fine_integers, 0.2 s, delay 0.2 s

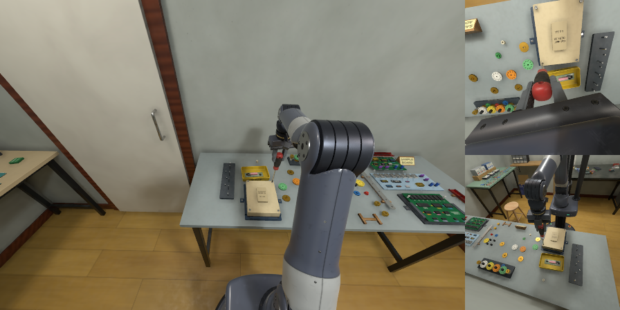R 576 -52 1026, 0 -1 -100, -16 99 -1, 32. Base. Camera 26 155 1505, 77 1 -64, 2 -100 0
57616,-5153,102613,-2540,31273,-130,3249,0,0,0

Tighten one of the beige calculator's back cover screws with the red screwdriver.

57612,-5261,103404,-8569,30184,-129,2338,-3,-4,0
